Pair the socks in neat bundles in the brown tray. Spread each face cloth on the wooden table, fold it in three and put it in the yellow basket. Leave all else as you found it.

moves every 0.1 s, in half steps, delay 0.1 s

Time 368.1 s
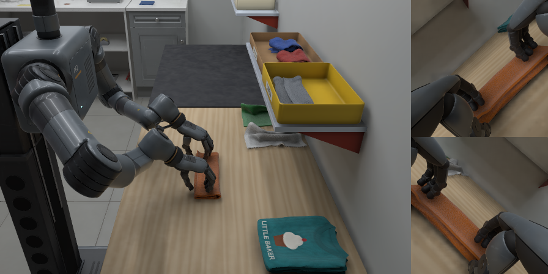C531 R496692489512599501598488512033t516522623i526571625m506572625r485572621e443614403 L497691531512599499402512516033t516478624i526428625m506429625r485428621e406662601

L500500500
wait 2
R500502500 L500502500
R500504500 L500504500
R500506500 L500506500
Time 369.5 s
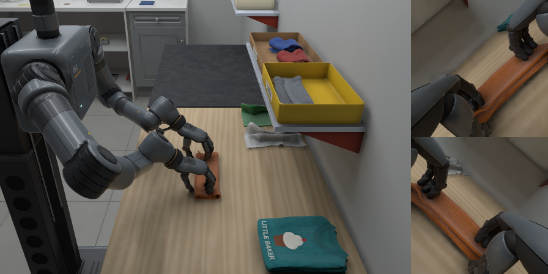C531 R496694489513599502598487512033t516522623i526571624m506571624r485572621e443615404 L497692531513599499402513516033t516478624i526429625m506429624r485428621e405662601

R506506501t502523494i499489498m500494498 L504506499t500498500i500502500r500502500
R506504501t504534487i499482495m500490497r500495500 L504506499t500495499i500503500m500501500r500505500
R504506499t504530487i499482494m500489497r500496500 L504506499t501483495i499510498m500504499
R504506499t503520491i499485495m500491498r500495500 L506506501t503469489i499517495m500508498
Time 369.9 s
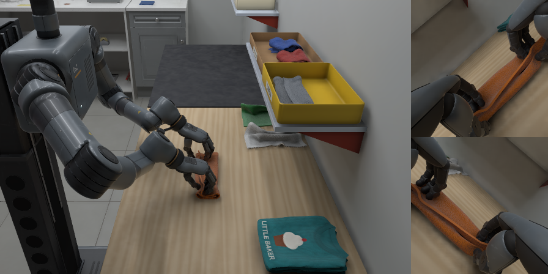C531 R497694489513599502598487513003t518544618i525563622m506564622r486566621e444615404 L498692531513599498402513516021t517470622i525433624m506432623r486434621e406662601

R504506499m500492498 L506506501t504468486i498520493m500510497r500503500
R506504498t503518491i499484495m500491498r500496500 L504506499t503478490i499516494m500508498r500503500
R506506498t503519491i499483495m500491498r500496500 L503506500t503480490i499516494m500508498r500504500
R506506498t503520490i499482494m500490497r500496500 L506508501t503480490i499517494
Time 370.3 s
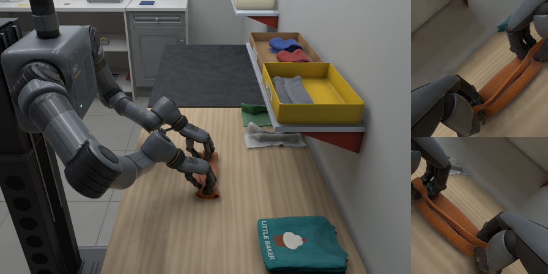C531 R498694489513599502598487513002t518544619i525562623m506562623r486562621e444615404 L499692531513599498402513516003t518457619i525438623m506437622r486437621e407662600

R506506498t503522489i498482493m500490497r500496500 Lt503479490i499518494m500508498r500503500
R506506498i498481493m500489497 L506506501t503478489i498519493m500508498r500503500
R509506499 L507506500t503477489m500509498r500503500
Rt503523488m500489496r500498499 L507508500t503477488i498520492
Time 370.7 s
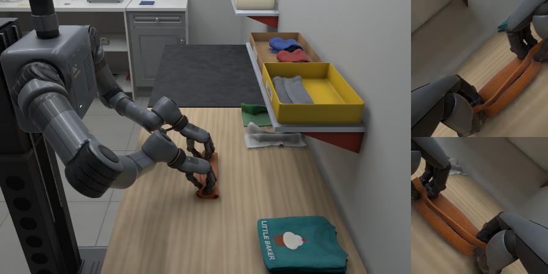C531 R499693489513599502598487513001t518543619i525561624m506561624r486558621e444615405 L499692531513599498402513516002t518457619i525438624m506439623r486441621e408662600

R507506500t503525487i498480492r500498500 L507508500t503476488m500509497r500502500
R507506500m500489495r500498500 L507508500i498521492r500502500
R509508499 L507506500
L506506501t504475487m500510497
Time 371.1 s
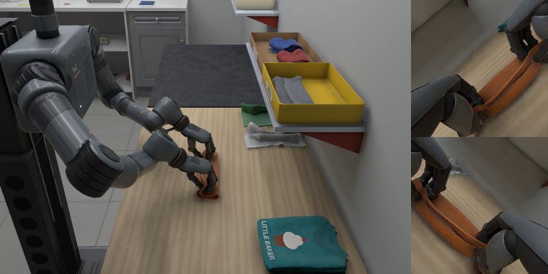C531 R499693490513599502598487512001t518543620i525561624m506561624r487556621e445615405 L500692531513599499402513516002t518457620i525439624m506440623r487443621e408662600

R503506498r500499500 L504508502i498521491r500501500
Lt504474486i498522491m500510496r500501500
R503508498 Lt504473486r500501500
Rt503526487
Lm500510496r500501500
Ri498479491m500488495
Rr500499500
L503508500i498523491r500501500
R506504498t503526486m500487495 L506504501
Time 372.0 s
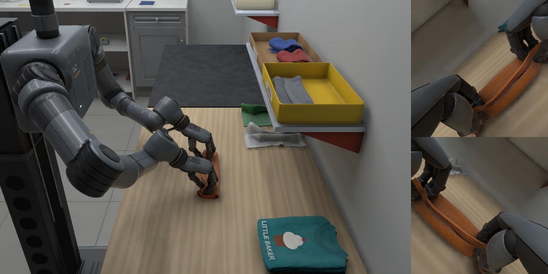C531 R500693490513599502598487513001t518544620i525561624m506561624r487555621e445615405 L501692531513599498402513516001t518458621i525439625m506441624r487445621e409662600

R509498499500498500500 L506500501500502500500t504472485
R510490497 L510492500i498523490m500511496r500502500
R513480498i498478491 L512482499498502501500t504471485
R513470498r500499500 L512472499m500511495
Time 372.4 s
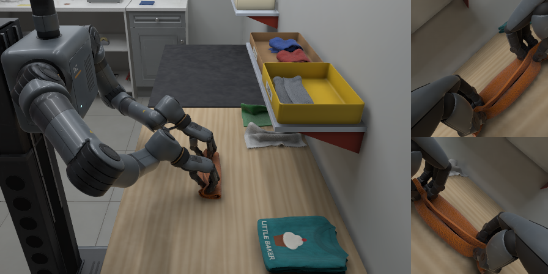C531 R501692489513599502598487513001t518544620i525561624m506561625r487555621e445614405 L502691531513599498402513517001t518458621i525440625m506442624r487446621e409662600

R510464500500498500500 L509466499499502498500i498524490m500511495
R507460500m500487494 L507460500t504470484r500501500
R508458497 L507458500500502500500
R508454497 L508456497m500512495
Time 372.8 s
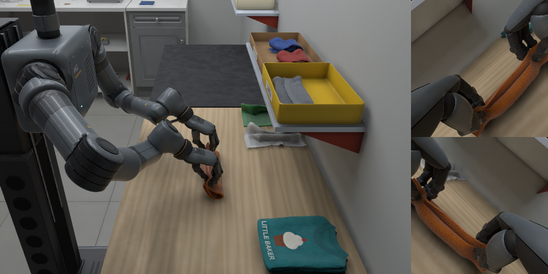C531 R503684489513599502598487514001t518544620i525561625m506561625r487554621e445610403 L504683531513599497403514518001t518458621i525439625m506442625r487447621e412661600

R508452497e500468493 L508452497i498525489r500501500
R505446496e499462491 L506448495
R505440494e495460489 L507440493t504469483m500512494
R504436492e492458489 L506434491
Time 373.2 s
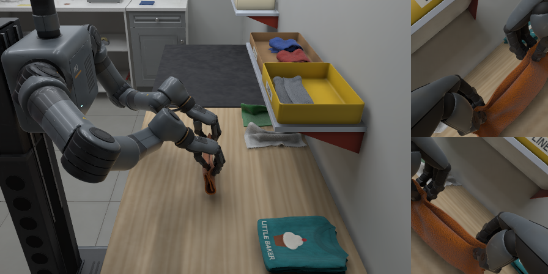C531 R505671488513599502598487514001t518544620i525561625m506561625r487554621e444601401 L506671529513599497403513519000t518458621i525440625m506442625r487448621e419660598

R503432490 L504432492
R503442490 L503442493
R503456493 L503456493
R500478497 L502476496
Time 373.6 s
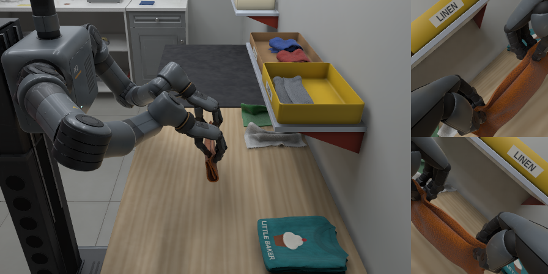C531 R506660486513599502598487514001t518544620i525561625m506561625r487554621e442595399 L506659528513599497403513519000t517458621i525440625m506442625r487448621e425659595

hold
hold
hold
hold
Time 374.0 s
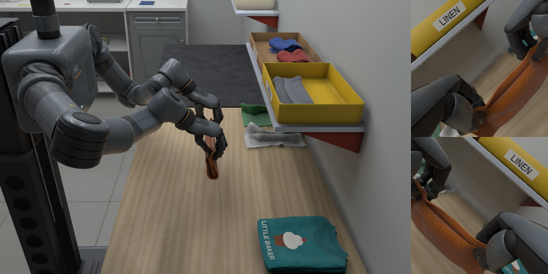C531 R506658486513599502598487514001t518544620i525561625m506561625r487554621e442594399 L507657528513599497403513519000t517458621i525440625m506442625r487448621e427659594

hold
hold
R500484500 L500484500
R500464497500500497500 L500466497
R501444494 L501444494500500497500e535484490
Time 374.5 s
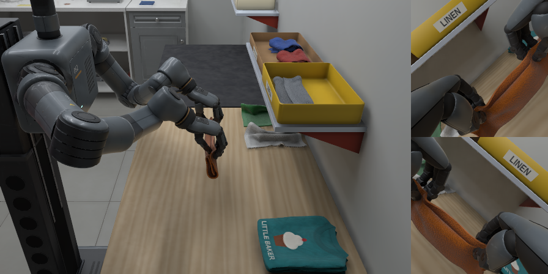C531 R506655486514599502598486514001t518544620i525561625m506561625r487554621e441592398 L507654527513599497403513519000t517458621i525440625m506442625r487448621e429658593

R501432494 L503430493e544480485
R504426495 L505426494e549478479
R505426494500500497500 L507426493499500498500
R507426493 L507426493500500497500
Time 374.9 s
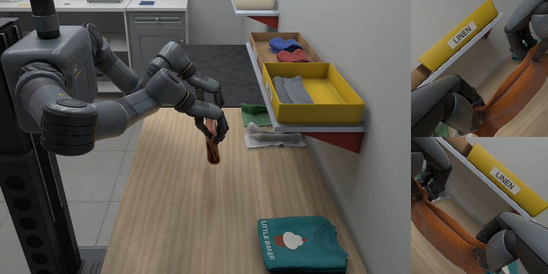C531 R507642485514599502598485514001t518544620i525561625m506561625r487554621e439586398 L507641526514599497403514518000t517457621i525440625m506442625r487448621e437655591

R508426494 L507426493
R508428494500498497500e486464501 L510426493500500497500
R510428493e484462502 L513428493
R511428495500500497500 L513430493500500497500r500501500
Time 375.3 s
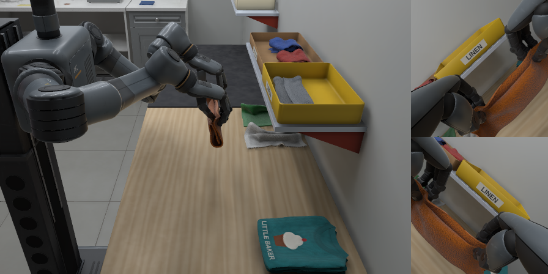C531 R509626483516599503598483514001t518544620i525561625m506561625r487554621e435578397 L509625524516599497403516518000t517457621i525440625m506442625r487448621e447649585

R513428493 L513428493499500496500
R517426493500500497500 L517424493
R520422490499500496500 L521422492498500497500
R523420491499500496500 L526420491499500496500
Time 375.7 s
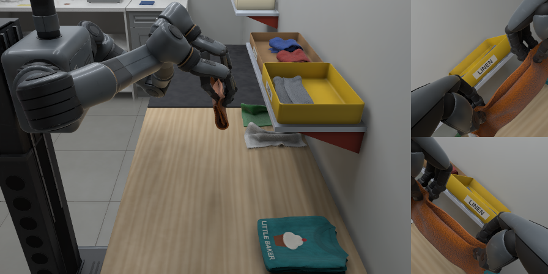C531 R513608482519598503597481514001t518544620i525561625m506561625r487554621e433572398 L513607523518598496403519518000t517457621i525440625m506442625r487449621e459637577

R527420493499500496500 L527422490499500496500
R531422492502500496500 L531424492499500496500
R534428493502500496500 L535428494499500496500
R538438495501500494500 L538438495499500496500
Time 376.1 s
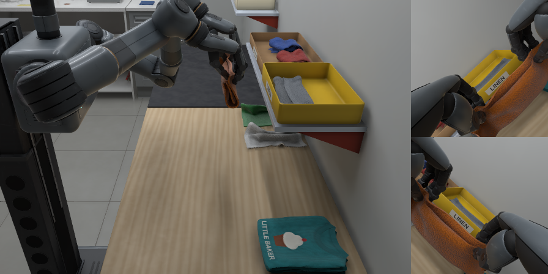C531 R519591480521598504597478514001t518544620i525561625m506561625r487554621e435568400 L520591521521598496404521518000t517457621i525440625m506442625r487449621e467624572

R541448495501500494500e517484517 L541448495498500494500i498525489
R542462497501500494500 L543462498500500493500
R546470499500500493500 L547472500500500493500
R554476500500500493500i498477490 L554478500498500494500m500513494
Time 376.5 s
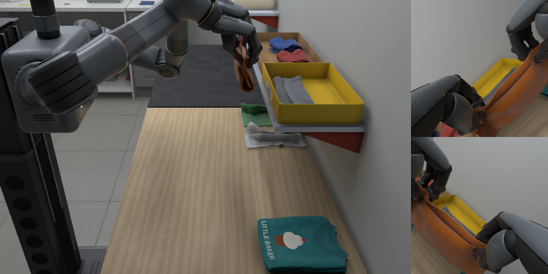C531 R529582479525597504596474514001t518544620i525562625m506561625r487554621e439566403 L529581520525597496405525518000t517457621i525440626m506442625r487449621e470616571

R562480500501500494500m500486494 L562482500498500494500
R568482498503500493500 L566482499499500491500
R570484498501500492500 L570486498499500491500
R570488498501500492500t503527486 L570490498499500491500
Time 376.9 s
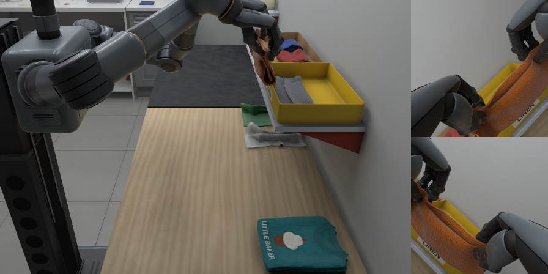C531 R543578479529595505594470514001t518544620i525561625m506561625r487554621e447567409 L544578520529596495406529518000t517457621i525440626m506442625r487449621e472610570

R570490498501500492500 L570492498499500491500
R569494499500500490500r500499500e531504529 L569496499499500491500
R569498499500500490500e528502529 L569498499497500490500
R569504499501500492500t504527485i498476490 L570504498497500490500
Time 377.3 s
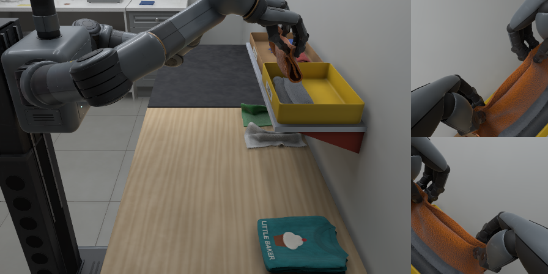C531 R559577479535594505593465514001t518544620i525562625m506561626r487553621e454568415 L559576520534594494408535518000t517457621i525440626m506442625r487449621e473605569

R572508500502500489500 L570510498497500490500
R572514500502500489500m500485493 L572516497497500490500
R570516498502500489500 L570518498497500490500
R565518497503500490500 L566520499497500490500
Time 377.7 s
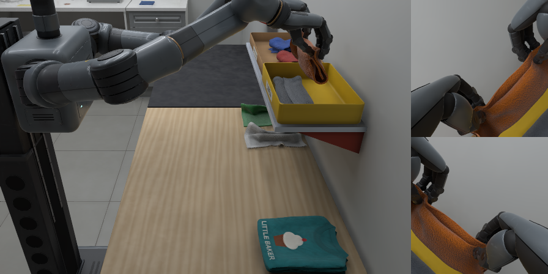C531 R572579479540591506590460513001t518544620i525562625m506561626r487553621e459571421 L573578520539592493410540517000t517457621i525440626m506442625r487449621e473601566

R558520498501500492500 L556522499499500491500
R547522500501500492500 L546524499499500491500
R537524500501500492500e514512519 L538524497499500491500
R532528499500502493500 L533530498500500493500
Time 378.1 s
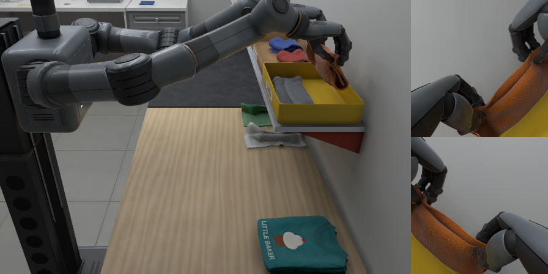C531 R585585478545589507588454513001t518545620i525562625m506561626r487553621e465575428 L586584520545589492413546516000t517457621i525440626m506441625r487449621e473598562

R529532499500500493500 L529534499498500494500
R524540500501500494500 L524540500498500494500
R522542499501500494500 L520544500
R514536499 L513538501500502497500
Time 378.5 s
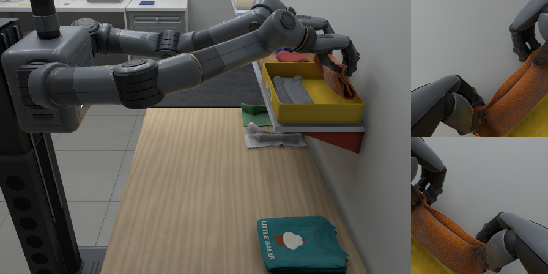C531 R591593478549587507586450513001t518545620i525562625m506561626r487553621e467580431 L592592519548587491414549516000t517457621i525440626m506441625r487449621e473601561

R506528501 L507526500
R500514500 L500512500499500498500
R498502501502500499500
hold
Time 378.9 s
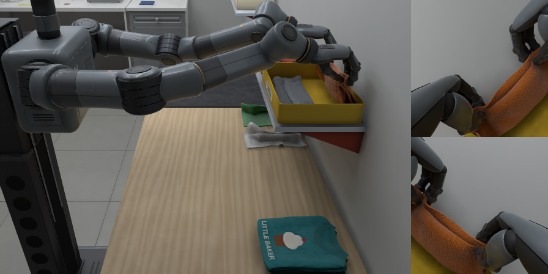C531 R592597478550586507586450513001t518545620i525562625m506561626r487553621e467582431 L592596519549587491415550516000t517457621i525440626m506441625r487449621e473603561

hold
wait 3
R502504499 L500504500
R502510499 L503510500
R503520500 L504518499
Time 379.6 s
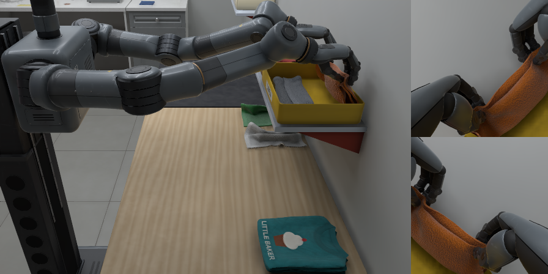C531 R592597478550586508586450512001t518545620i525562625m506561626r487553621e467583431 L593596519549587491415550516000t517457621i525440626m506441625r487449621e473603561

R503524500 L503522500
R502526499 L501524502
R500522500 L500524500
R494522502498500501500 L494522499
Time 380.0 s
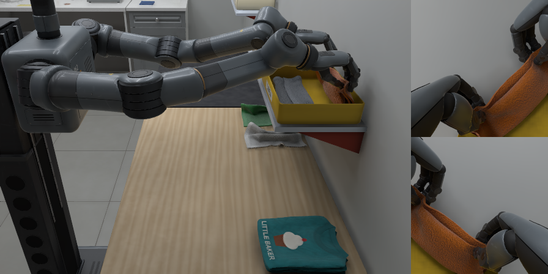C531 R593602478550586507586450512001t518545620i525562625m506561626r487553621e468586431 L593601520549587491415550516000t517457621i525440626m506441625r487449621e472606561

R488522501 L488522501501500502500
R484522499498500504500 L484522502501500504500e497520517
R483520500499500506500e492498486 L483520500501500504500
R483520500500500507500e495492489 L481520501502500506500
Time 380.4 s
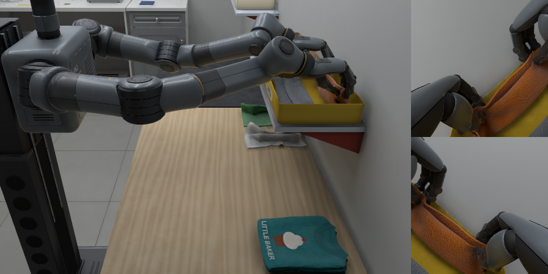C531 R591606478548587506586451513001t518545620i525562625m506561626r487553621e467587429 L591605519548587491414549517000t517457621i525440626m506441625r487449621e472609563

R484518502500500507500e497496492 L483518500500500507500
R486516501500500507500 L486516501500500507500
R486516501497500507500 L486516501501500509500
R487512499497500507500 L487512499
